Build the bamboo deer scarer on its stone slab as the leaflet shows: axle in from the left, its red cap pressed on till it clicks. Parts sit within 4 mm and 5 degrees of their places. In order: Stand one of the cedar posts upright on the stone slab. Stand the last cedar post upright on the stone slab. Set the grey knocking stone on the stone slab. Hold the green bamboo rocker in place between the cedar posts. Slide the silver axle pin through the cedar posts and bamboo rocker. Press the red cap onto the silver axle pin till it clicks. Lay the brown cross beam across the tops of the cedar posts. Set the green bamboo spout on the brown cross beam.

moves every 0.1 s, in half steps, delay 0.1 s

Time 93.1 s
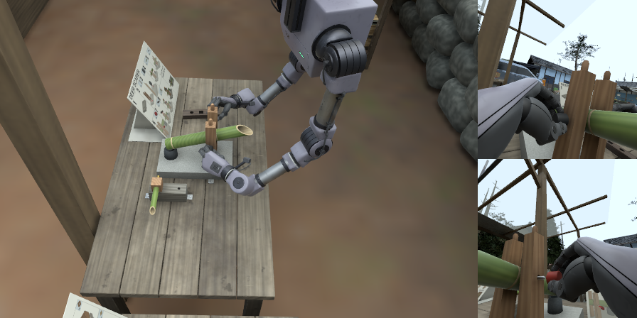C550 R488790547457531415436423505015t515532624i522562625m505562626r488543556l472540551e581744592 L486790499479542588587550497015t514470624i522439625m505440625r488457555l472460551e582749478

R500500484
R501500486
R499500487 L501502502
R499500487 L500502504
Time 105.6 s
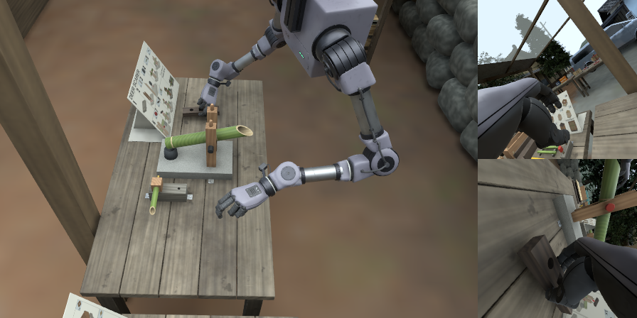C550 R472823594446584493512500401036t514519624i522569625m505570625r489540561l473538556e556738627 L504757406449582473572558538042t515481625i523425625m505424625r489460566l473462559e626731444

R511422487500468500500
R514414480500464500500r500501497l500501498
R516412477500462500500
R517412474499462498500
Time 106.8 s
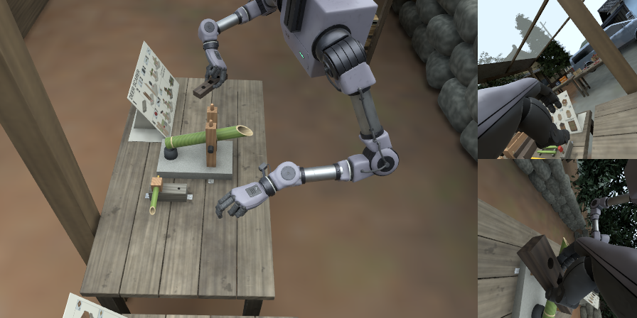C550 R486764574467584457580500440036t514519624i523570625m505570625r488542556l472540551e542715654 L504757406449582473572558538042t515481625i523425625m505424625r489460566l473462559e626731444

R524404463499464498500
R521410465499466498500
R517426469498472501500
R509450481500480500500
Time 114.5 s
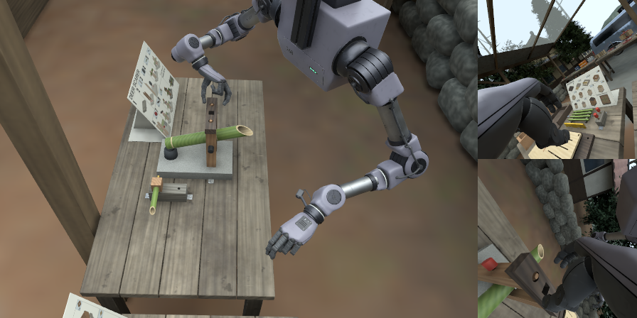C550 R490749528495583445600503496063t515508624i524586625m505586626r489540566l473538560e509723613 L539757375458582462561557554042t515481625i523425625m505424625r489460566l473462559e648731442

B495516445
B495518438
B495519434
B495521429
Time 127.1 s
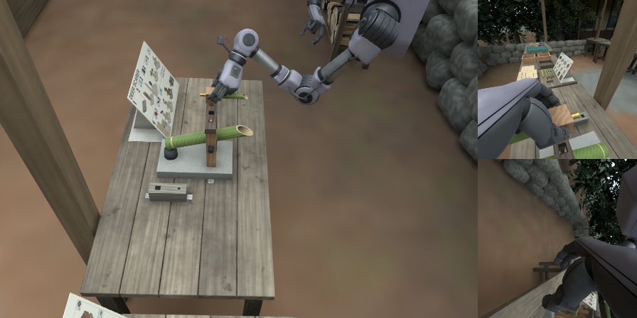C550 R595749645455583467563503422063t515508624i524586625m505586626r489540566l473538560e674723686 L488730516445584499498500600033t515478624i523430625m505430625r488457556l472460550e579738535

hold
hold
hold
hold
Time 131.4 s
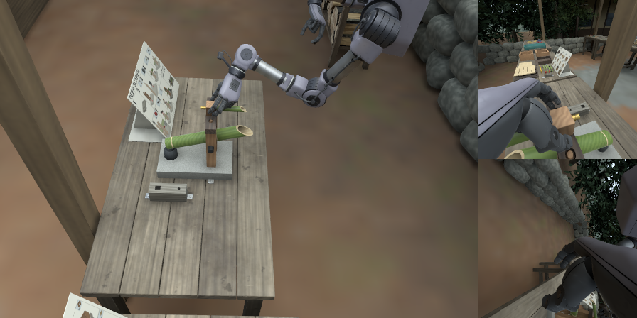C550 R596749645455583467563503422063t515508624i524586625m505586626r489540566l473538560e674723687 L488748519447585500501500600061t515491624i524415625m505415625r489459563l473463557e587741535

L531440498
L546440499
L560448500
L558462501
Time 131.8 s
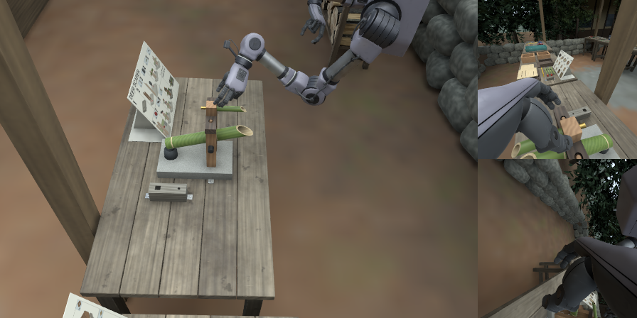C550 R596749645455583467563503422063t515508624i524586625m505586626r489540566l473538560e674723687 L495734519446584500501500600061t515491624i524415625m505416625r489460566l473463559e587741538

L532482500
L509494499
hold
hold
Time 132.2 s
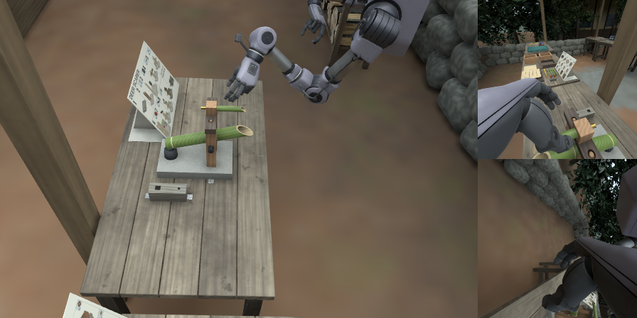C550 R596749645455583467563503422063t515508624i524586625m505586626r489540566l473538560e674723687 L503729519446584500501500600061t515491624i524415625m505416625r489460566l473463559e591742540

hold
hold
hold
hold
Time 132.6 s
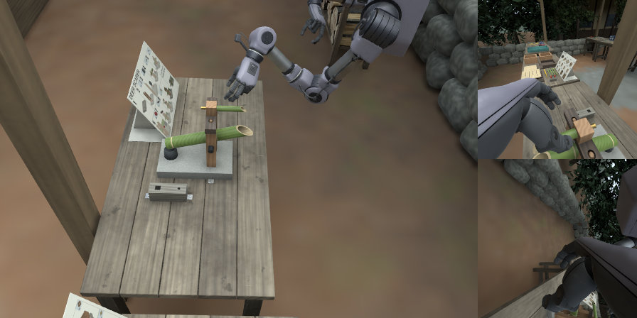C550 R596749645455583467563503422063t515508624i524586625m505586626r489540566l473538560e674723687 L503729519447585500500500600061t515491624i524415625m505416625r489460566l473463559e591742540

hold
hold
hold
hold
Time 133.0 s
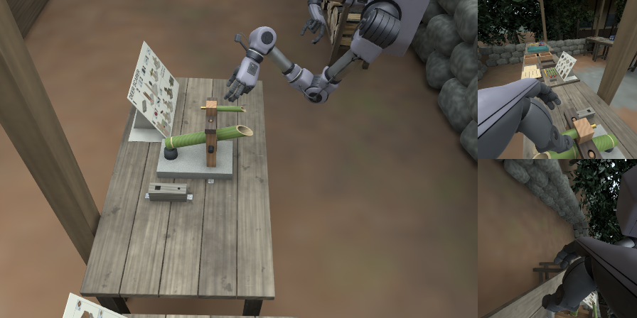C550 R596749645455583467563503422063t515508624i524586625m505586626r489540566l473538560e674723687 L503729519447585500500500600061t515491624i524415625m505416625r489460566l473463559e591742540

done
